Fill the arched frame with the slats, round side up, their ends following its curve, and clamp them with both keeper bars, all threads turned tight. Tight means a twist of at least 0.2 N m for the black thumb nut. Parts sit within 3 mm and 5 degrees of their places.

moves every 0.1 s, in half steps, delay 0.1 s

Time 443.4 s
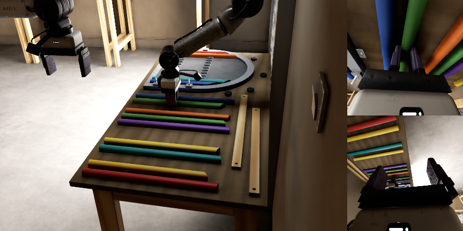C531 R423598475500600500403500523094e349552508 L489667554500600500478500403021e556573554

L500458500
L503434503
L506422514
L518438543498500499500
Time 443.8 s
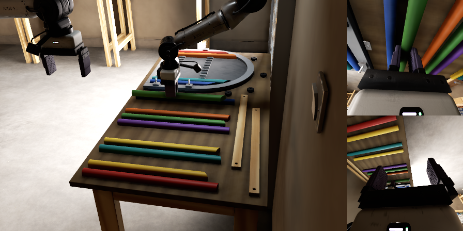C531 R423598475500600500403500523094e349552508 L490656555500600500478500403021e559570553

L527462572494500500500
L533482588492500499500
L534492591492500499500
L535496593492500499500
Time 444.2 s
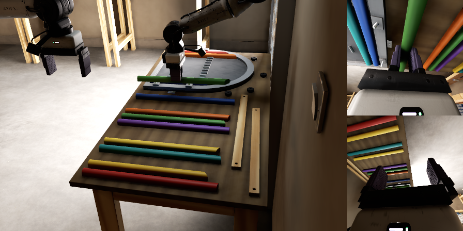C531 R424598475500600500403500523094e349552508 L496648570500600495478495403021e565562559

L535494593492500498500e508486540
L536494591492500498500e505490537
L535496589492500499500
L533500586492500499500
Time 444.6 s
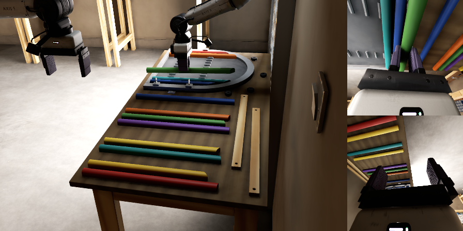C531 R423598475500600500403500523094e349552508 L503647590501599489478489403021e567559568

L529506579492500498500
L522524557
L514542536
L506552514500500500500
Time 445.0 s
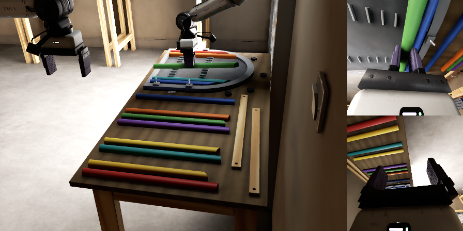C531 R423598475500600500403500523094e349552508 L509651606502599484477485404021e566559577

L501548504
L498536499
L498522499
L496512501
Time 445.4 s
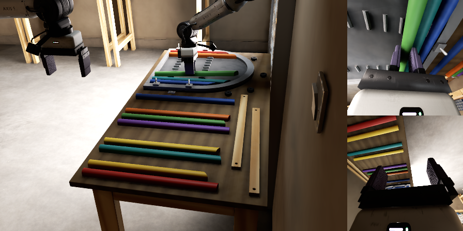C531 R423598475500600500403500523094e349552508 L509660607502599484477485404021e563564580

L491506501
L491504501
L496504501499500502500
L497506501501500504500
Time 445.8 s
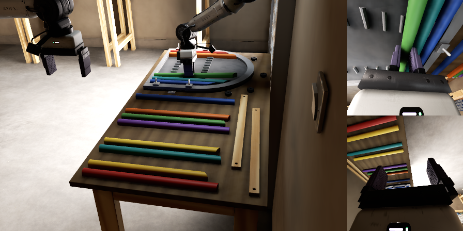C531 R424598475500600500403500523094e349552508 L508662607502599484477485404021e561565581

L497508501503500505500
L497508501503502505500
L497510501500502506510
L497508501499500504503
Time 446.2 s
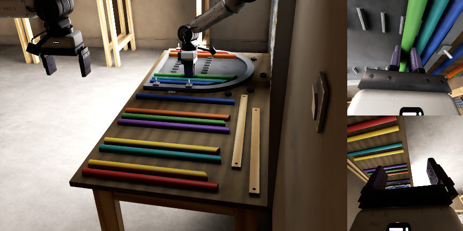C531 R424598475500600500403500523094e349552508 L508663607497599485478485404021e562565580

hold
hold
hold
hold
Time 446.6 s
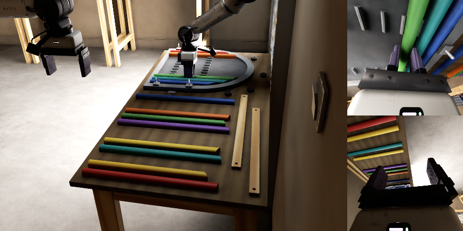C531 R423598475500600500403500523094e349552508 L507664607496599485478484404024e562566580

hold
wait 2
L501478503
L500454500502500501506
L496438480
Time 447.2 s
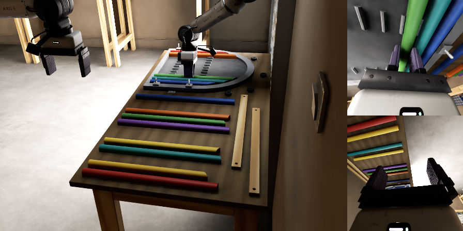C531 R423598475500600500403500523094e349552508 L507662607496599485478484404024e562565580

L485438453501500498500
L476460425501500498500e513488454
L468486404503500499500
L465498392
